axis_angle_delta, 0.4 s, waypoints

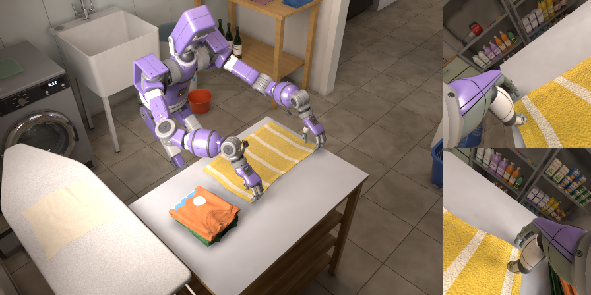R 730 -196 853, 0 1 -100, 100 0 0, 44, tips 15 18 124, 21 77 125, 4 76 125, -13 76 122. L 721 212 853, 0 -1 -100, -100 0 0, 44, tips 15 -17 124, 21 -76 126, 4 -76 125, -13 -77 122. Base. Camera 1480 -1016 2102, -56 49 -67, 68 73 -3

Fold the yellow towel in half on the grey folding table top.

right position: 0.0 0.0 -1.5; gripper: 4.4; thumb: 0.0 0.0 0.0; index: 0.0 0.0 0.0; middle: -0.1 0.0 0.0
left position: 0.0 0.0 -1.4; gripper: 4.4; thumb: 0.0 0.0 0.0; index: 0.0 0.0 0.0; middle: 0.0 -0.1 0.0
